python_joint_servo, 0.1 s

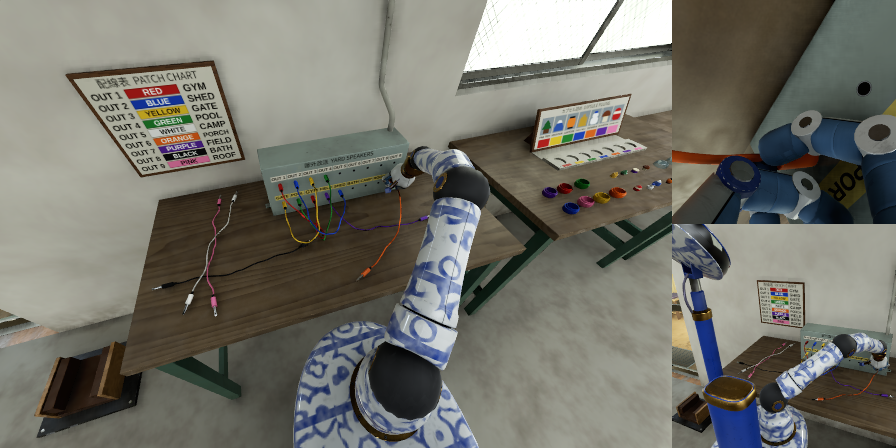R joints 44 59 24 64 -4 31 -34, 700 -322 53, 55 -1 -84, 84 0 55, 20, tips 0 28 101, 8 -10 124, -9 -10 124. Torso joints 483. Base. Camera 13 128 705, 63 -19 -75, -29 -96 0
arm.servo_j([0.776, 1.025, 0.415, 1.124, -0.064, 0.542, -0.587])
arm.gripper.move(0.020)
arm.move_thumb(0.000, 0.028, 0.101)
arm.move_index(0.008, -0.010, 0.124)
arm.move_middle(-0.009, -0.010, 0.124)
torso.move(0.483)
base.move(0.000, 0.000, 0.000)

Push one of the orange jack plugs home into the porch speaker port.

arm.servo_j([0.759, 1.042, 0.411, 1.086, -0.066, 0.556, -0.582])
arm.gripper.move(0.005)
arm.move_thumb(0.000, 0.028, 0.100)
arm.move_index(0.000, -0.002, 0.124)
arm.move_middle(0.000, -0.002, 0.123)
